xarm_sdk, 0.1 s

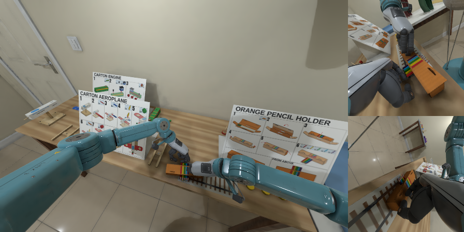R 403 -93 36, 43 -2 -90, 6 100 0, 6, tips 18 32 106, 18 62 109, 7 44 75. L 450 -5 7, -23 8 -97, 10 99 6, 6, tips 18 -32 106, 18 -62 108, 7 -44 74. Base. Head 3 41. Camera 160 4 570, 75 4 -66, 5 -100 0
right.set_servo_cartesian([402.8, -92.9, 35.7, 179.7, 25.4, 176.3])
right.set_gripper_position(54)
right.move_thumb(17.9, 31.8, 106.4)
right.move_index(17.6, 62.3, 108.8)
right.move_middle(6.5, 43.6, 74.5)
left.set_servo_cartesian([450.4, -4.6, 6.5, 176.5, -13.4, 175.3])
left.set_gripper_position(50)
left.move_thumb(17.6, -32.2, 106.1)
left.move_index(17.8, -62.0, 108.1)
left.move_middle(6.7, -43.5, 73.6)
base.move(0.0, 0.0, 0.0)
head.move(2.8, 41.2)

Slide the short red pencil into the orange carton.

right.set_servo_cartesian([402.8, -94.0, 51.7, 179.8, 25.3, 176.1])
right.set_gripper_position(63)
right.move_thumb(17.7, 32.3, 106.5)
right.move_index(16.8, 63.3, 109.6)
right.move_middle(5.7, 43.6, 74.4)
left.set_servo_cartesian([459.5, -6.2, 20.5, 176.5, -13.4, 175.3])
left.set_gripper_position(54)
left.move_thumb(17.7, -31.5, 106.1)
left.move_index(17.9, -61.1, 108.0)
left.move_middle(5.8, -43.7, 73.0)
base.move(0.0, 0.1, 0.0)
